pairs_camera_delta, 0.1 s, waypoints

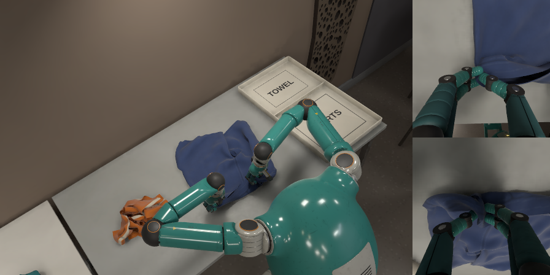R 221 183 1796, -2 54 84, -81 48 -33, 8, tips 0 -13 145, 12 12 146, -12 13 146. L 36 292 1726, 0 53 85, 82 -49 31, 0, tips 0 3 142, 12 -5 145, -12 -7 145. Base. Camera 2367, -7 -63 -77

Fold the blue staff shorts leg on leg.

R: position x=+0 y=+0 z=+0 rotation rx=+0.5 ry=-0.2 rz=+0.2 grip=+10 thumb thumb_x=+0 thumb_y=-6 thumb_z=+1 index index_x=+0 index_y=+5 index_z=+1 middle middle_x=+0 middle_y=+5 middle_z=+1 | L: position x=+0 y=+0 z=-1 rotation rx=+0.6 ry=-0.3 rz=+0.3 thumb thumb_x=+0 thumb_y=-19 thumb_z=-12 index index_x=+0 index_y=+16 index_z=-8 middle middle_x=+0 middle_y=+16 middle_z=-7 | base forward=+0 left=+0 turn_left=+0.0
